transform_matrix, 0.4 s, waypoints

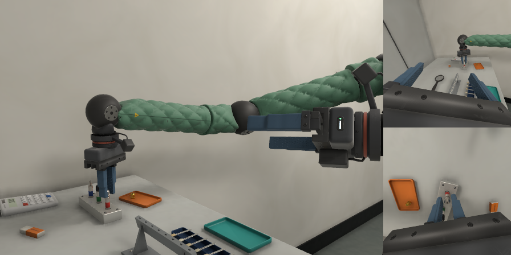R 1008 15 75, 0 0 -100, 45 89 0, 21. L 688 365 284, 86 -51 -7, -49 -78 -40, 110. Camera 832 870 376, -5 -99 -16, -100 5 0
right matrix: -0.893 0.451 0.001 1.008 0.451 0.893 -0.002 0.015 -0.002 -0.001 -1.000 0.075; gripper: 0.021
left matrix: -0.146 -0.492 0.858 0.688 -0.374 -0.775 -0.508 0.365 0.916 -0.396 -0.071 0.284; gripper: 0.110

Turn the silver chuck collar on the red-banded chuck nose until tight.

right matrix: -0.935 -0.355 0.002 1.009 -0.355 0.935 -0.004 0.014 0.000 -0.004 -1.000 0.076
left matrix: -0.147 -0.491 0.859 0.688 -0.375 -0.775 -0.508 0.365 0.915 -0.397 -0.070 0.284
